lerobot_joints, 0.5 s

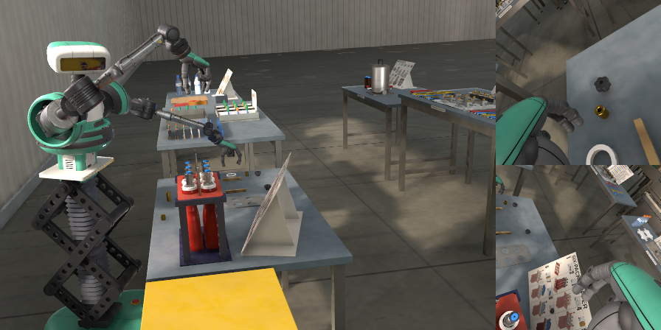R joints 121 40 -81 70 112 -85 -16, 545 -155 575, 0 0 -100, 60 80 0, 59, tips 15 10 124, 24 83 125, 6 83 125, -10 41 66, -21 39 60. L joints 29 73 -44 63 65 -33 30, 474 649 74, 0 0 -100, -84 -54 0, 68, tips 15 -6 124, 24 -88 126, 6 -88 125, -10 -40 66, -21 -39 60. Torso joints 287. Base. Camera 1014 -1834 799, -17 94 -28, 99 16 -5
{"right_j1.pos": 120.7, "right_j2.pos": 39.8, "right_j3.pos": -81.0, "right_j4.pos": 70.3, "right_j5.pos": 112.4, "right_j6.pos": -85.0, "right_j7.pos": -15.7, "right_grip.pos": 61, "right_thumb_x.pos": 14.6, "right_thumb_y.pos": 9.9, "right_thumb_z.pos": 124.2, "right_index_x.pos": 23.6, "right_index_y.pos": 83.4, "right_index_z.pos": 125.5, "right_middle_x.pos": 5.8, "right_middle_y.pos": 83.4, "right_middle_z.pos": 125.4, "right_ring_x.pos": -9.8, "right_ring_y.pos": 40.7, "right_ring_z.pos": 66.2, "right_little_x.pos": -21.4, "right_little_y.pos": 38.8, "right_little_z.pos": 59.6, "left_j1.pos": 29.2, "left_j2.pos": 72.8, "left_j3.pos": -43.6, "left_j4.pos": 62.9, "left_j5.pos": 64.9, "left_j6.pos": -32.6, "left_j7.pos": 29.5, "left_grip.pos": 71, "left_thumb_x.pos": 14.8, "left_thumb_y.pos": -5.5, "left_thumb_z.pos": 124.2, "left_index_x.pos": 24.1, "left_index_y.pos": -88.5, "left_index_z.pos": 125.6, "left_middle_x.pos": 6.3, "left_middle_y.pos": -88.3, "left_middle_z.pos": 125.1, "left_ring_x.pos": -10.1, "left_ring_y.pos": -40.1, "left_ring_z.pos": 66.0, "left_little_x.pos": -21.3, "left_little_y.pos": -38.8, "left_little_z.pos": 59.7, "t1.pos": 286.8, "forward.pos": 0.0, "left.pos": 0.0, "turn_left.pos": 0.0}

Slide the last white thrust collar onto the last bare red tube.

{"right_j1.pos": 120.5, "right_j2.pos": 39.8, "right_j3.pos": -81.0, "right_j4.pos": 70.4, "right_j5.pos": 112.3, "right_j6.pos": -84.8, "right_j7.pos": -15.7, "right_grip.pos": 62, "right_thumb_x.pos": 14.7, "right_thumb_y.pos": 10.0, "right_thumb_z.pos": 124.2, "right_index_x.pos": 23.6, "right_index_y.pos": 83.6, "right_index_z.pos": 125.5, "right_middle_x.pos": 5.8, "right_middle_y.pos": 83.6, "right_middle_z.pos": 125.4, "right_ring_x.pos": -9.9, "right_ring_y.pos": 40.7, "right_ring_z.pos": 65.7, "right_little_x.pos": -21.2, "right_little_y.pos": 38.9, "right_little_z.pos": 59.8, "left_j1.pos": 32.2, "left_j2.pos": 63.5, "left_j3.pos": -47.7, "left_j4.pos": 48.8, "left_j5.pos": 68.6, "left_j6.pos": -26.2, "left_j7.pos": 20.7, "left_grip.pos": 71, "left_thumb_x.pos": 14.8, "left_thumb_y.pos": -5.7, "left_thumb_z.pos": 124.2, "left_index_x.pos": 24.0, "left_index_y.pos": -88.6, "left_index_z.pos": 125.6, "left_middle_x.pos": 6.2, "left_middle_y.pos": -88.4, "left_middle_z.pos": 125.1, "left_ring_x.pos": -10.2, "left_ring_y.pos": -40.2, "left_ring_z.pos": 66.2, "left_little_x.pos": -21.0, "left_little_y.pos": -38.8, "left_little_z.pos": 59.7, "t1.pos": 287.7, "forward.pos": 0.0, "left.pos": -0.2, "turn_left.pos": 0.0}
